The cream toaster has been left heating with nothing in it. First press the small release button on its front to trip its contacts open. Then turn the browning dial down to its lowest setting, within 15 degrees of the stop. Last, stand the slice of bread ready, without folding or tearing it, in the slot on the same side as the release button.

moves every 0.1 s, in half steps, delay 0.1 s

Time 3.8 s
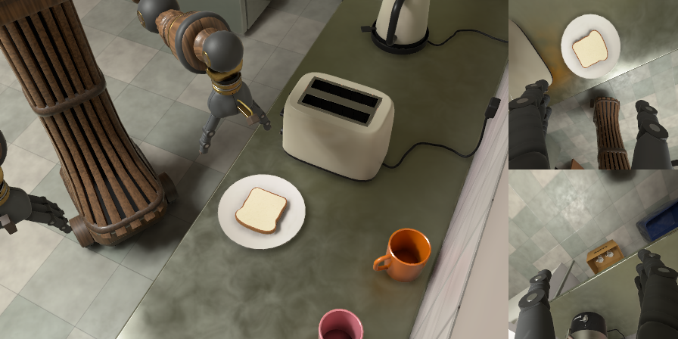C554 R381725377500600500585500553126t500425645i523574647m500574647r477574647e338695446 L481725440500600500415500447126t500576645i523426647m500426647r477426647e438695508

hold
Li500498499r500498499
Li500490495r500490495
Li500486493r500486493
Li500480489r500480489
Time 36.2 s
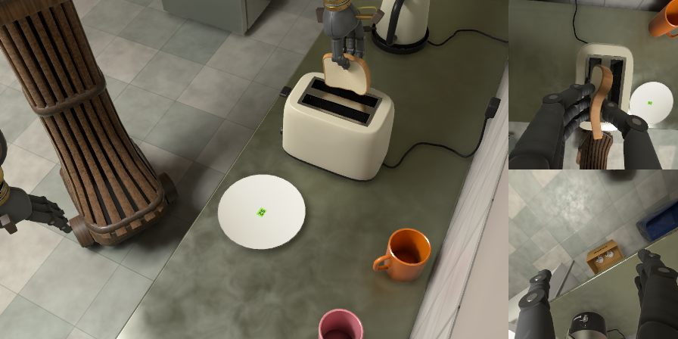C554 R381725377500600500585500553126t500425645i523574647m500574647r477574647e338695446 L548714483522597488453500412004t500512645i523493646m500491647r477491646e472686541

L503524502502500504500
L502530504
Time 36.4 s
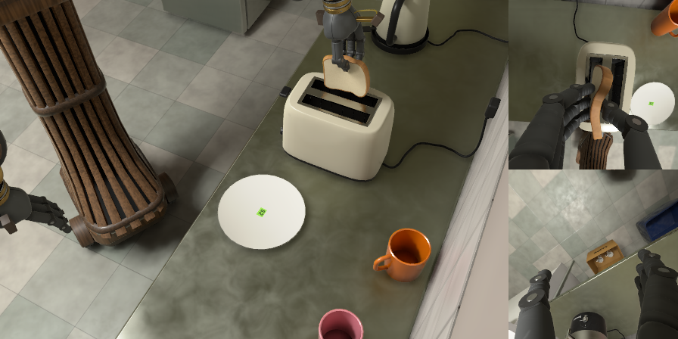C554 R381725377500600500585500553126t500425645i523574647m500574647r477574647e338695446 L548717483521597489453500412004t500512645i523493646m500491647r477491646e472686540

L502530501502500504500
L499534502502500504500
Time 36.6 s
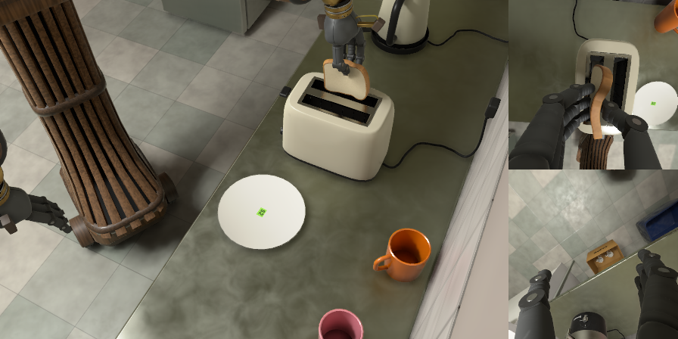C554 R381725377500600500585500553126t500425645i523574647m500574647r477574647e338695446 L548720483519598490453500412004t500512645i523493646m500491647r477491646e472686540

L500534500501500505500
L500540500503500507500
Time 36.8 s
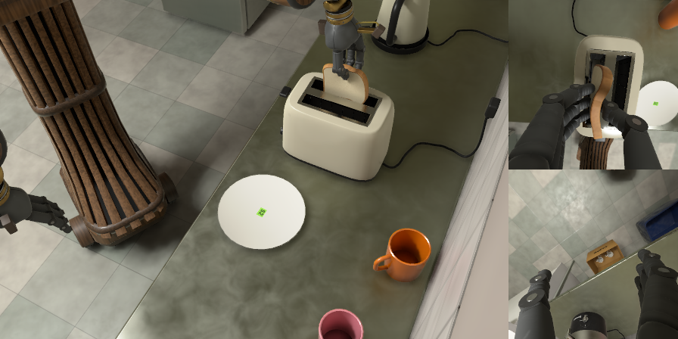C554 R381725377500600500585500553126t500425645i523574647m500574647r477574647e338695446 L548724483517598491453500412004t500512645i523493646m500491647r477491646e472686539

L500542500503500507500
L500542500503500507500
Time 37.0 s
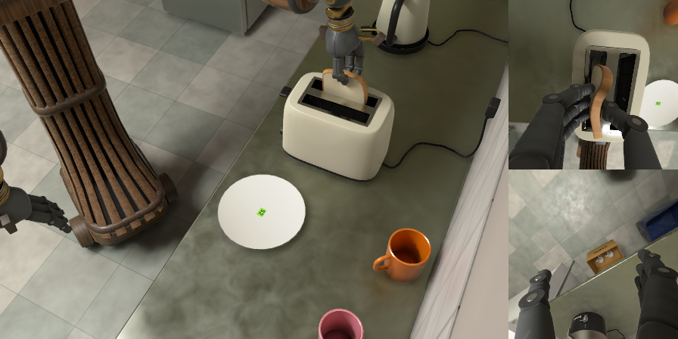C554 R381725377500600500585500553126t500425645i523574647m500574647r477574647e338695446 L548729483515599492453500412004t500512645i523493646m500491647r477491646e472685538

L500532500503500507500
L498522499502500504500
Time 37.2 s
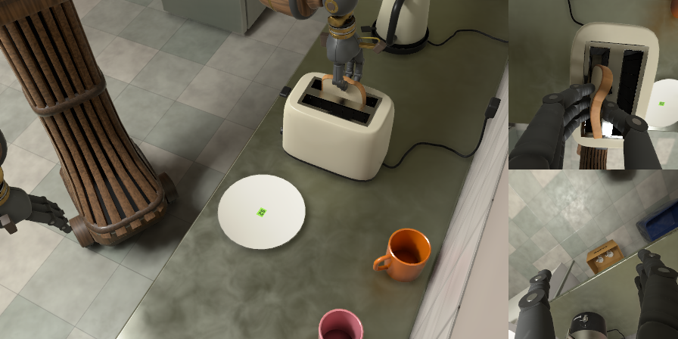C554 R381725377500600500585500553126t500425645i523574647m500574647r477574647e338695446 L548733483512599493453500412004t500512645i523493646m500491647r477491646e471684537

Lt500503500i500495501m500497500r500496500
Lt500510500i500487501m500489500r500488500
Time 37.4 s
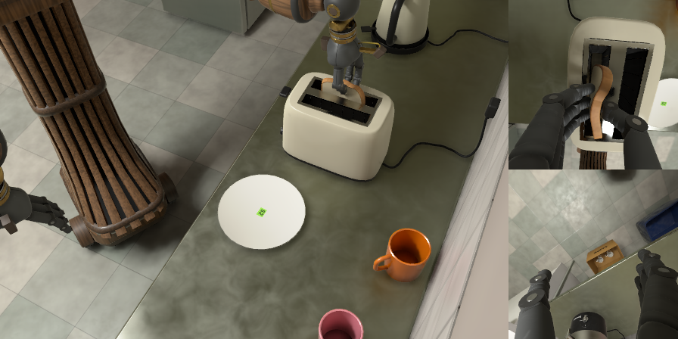C554 R381725377500600500585500553126t500425645i523574647m500574647r477574647e338695446 L548736483511599494453500412004t500512645i523493646m500491647r477491646e471683535

Lt500514500i500482500m500484500r500484500
Lt500513500i500485500r500486500
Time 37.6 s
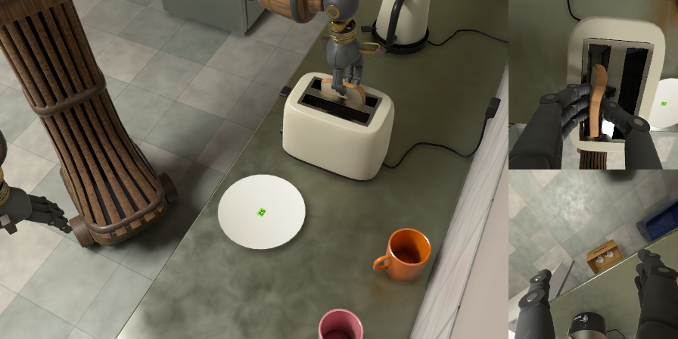C554 R381725377500600500585500553126t500425645i523574647m500574647r477574647e338695446 L548735483511599494453500412014t500517645i523486647m500485647r477485646e471683535

hold
L500500500
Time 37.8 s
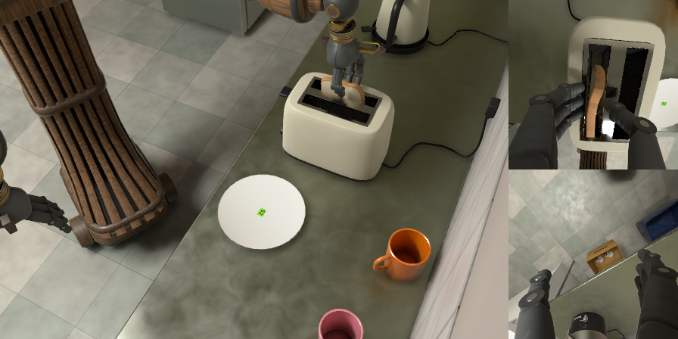C554 R381725377500600500585500553126t500425645i523574647m500574647r477574647e338695446 L548735483511599494453500412031t500525645i523477647m500476647r477476647e471683535

hold
hold
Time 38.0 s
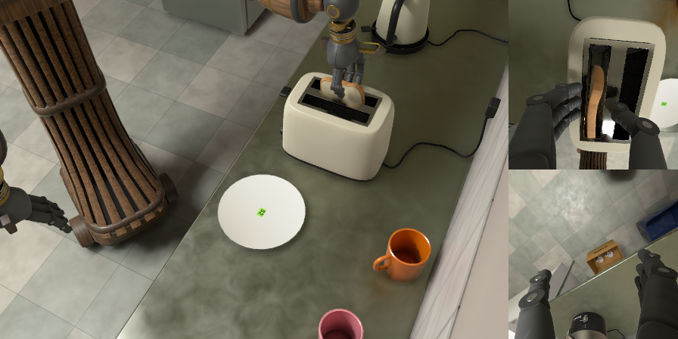C554 R381725377500600500585500553126t500425645i523574647m500574647r477574647e338695446 L548736483511599494453500412035t500527645i523474647m500475647r477474647e471683535

hold
L499484502
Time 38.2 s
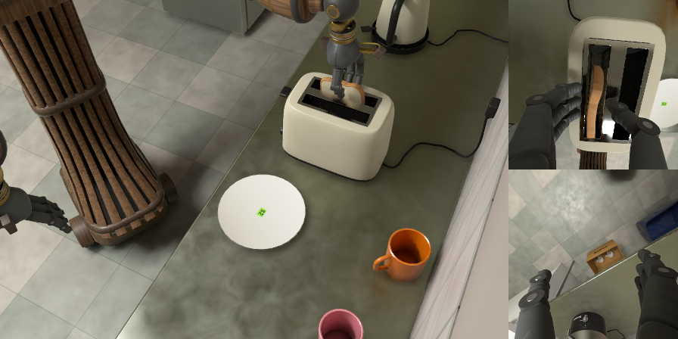C554 R381725377500600500585500553126t500425645i523574647m500574647r477574647e338695446 L548736483511599494453500412035t500527645i523474647m500474647r477474647e471683535

L495464504
L488438509
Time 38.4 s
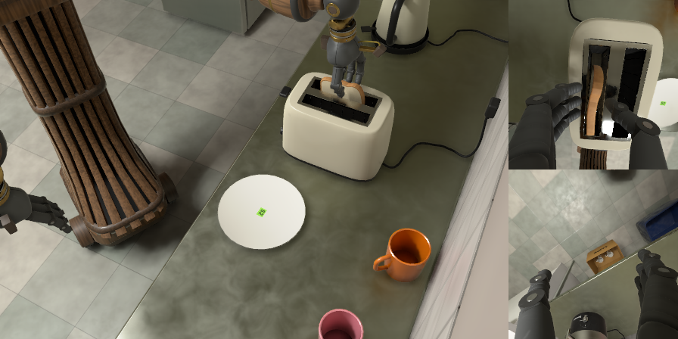C554 R381725377500600500585500553126t500425645i523574647m500574647r477574647e338695446 L548734483511599494453500412036t500528645i523474647m500474647r477474647e471683535

L479420511499500497500
L469424517497500493500
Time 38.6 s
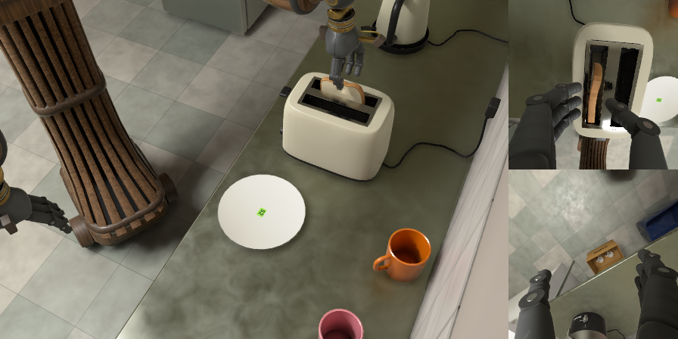C554 R381726377500600500585500553126t500425645i523574647m500574647r477574647e338695446 L546726484512599494453500412036t500528645i523474647m500474647r477474647e472684537

L462436521495500492500
L462448521493500491500
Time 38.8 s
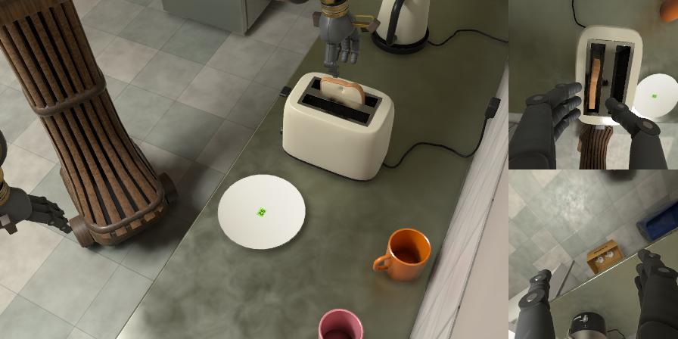C554 R381726377500600500585500553126t500425645i523574647m500574647r477574647e338695446 L543718486515599493453500412036t500528645i523474647m500474647r477474647e472687541

L468462518495500492500
L478478513498500496500
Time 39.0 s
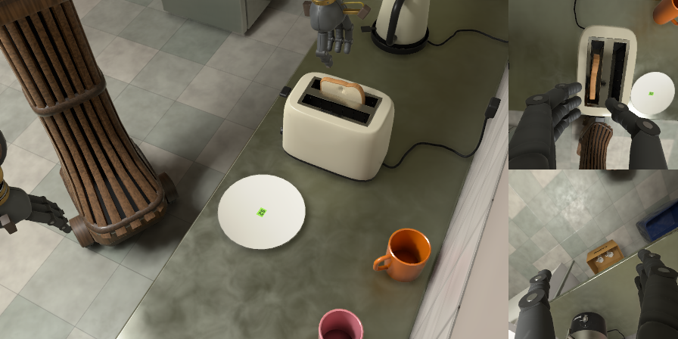C554 R381725377500600500585500553126t500425645i523574647m500574647r477574647e338695446 L539712488519598490453500412036t500528645i523474647m500474647r477474647e472691546

L491490504
L498496499500500500500
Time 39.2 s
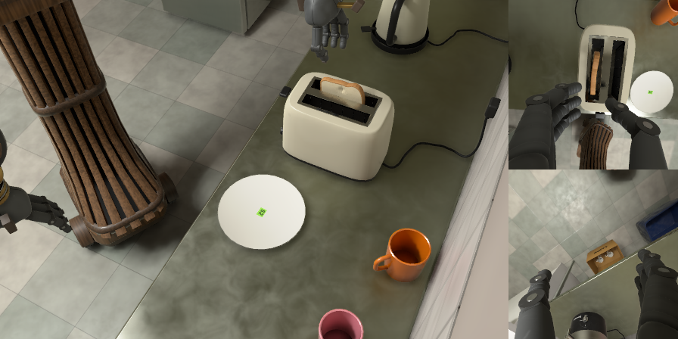C554 R381725377500600500585500553126t500425645i523574647m500574647r477574647e338695446 L537711489520597490453500412036t500528645i523474647m500474647r477474647e471693549

hold
hold
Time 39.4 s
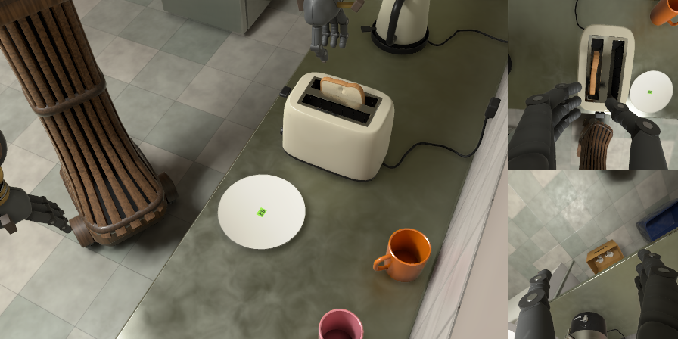C554 R381725377500600500585500553126t500425645i523574647m500574647r477574647e338695446 L537710489520597490453500412036t500528645i523474647m500474647r477474647e471693549

L499500502
hold
